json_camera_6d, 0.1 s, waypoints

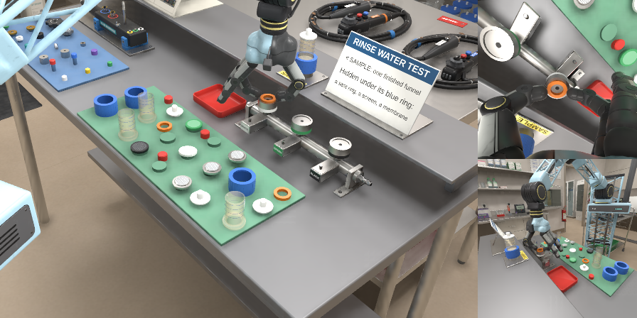R 70 -147 1329, -3 78 62, -98 -15 14, 32, tips 0 -29 158, 30 106 171, 0 26 160, -30 106 171. Camera 1626, 4 -80 -60
{"arm": {"position": [0.070, -0.147, 1.329], "rotation": [-0.205, 0.607, -0.768, -0.978, -0.154, 0.140], "gripper": 0.032, "thumb": [0.000, -0.029, 0.158], "index": [0.030, 0.106, 0.171], "middle": [0.000, 0.026, 0.160], "ring": [-0.030, 0.106, 0.171]}}

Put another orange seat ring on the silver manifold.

{"arm": {"position": [0.068, -0.152, 1.326], "rotation": [-0.205, 0.602, -0.771, -0.978, -0.156, 0.139], "gripper": 0.036, "thumb": [0.000, -0.031, 0.158], "index": [0.030, 0.106, 0.172], "middle": [0.000, 0.028, 0.160], "ring": [-0.030, 0.106, 0.171]}}
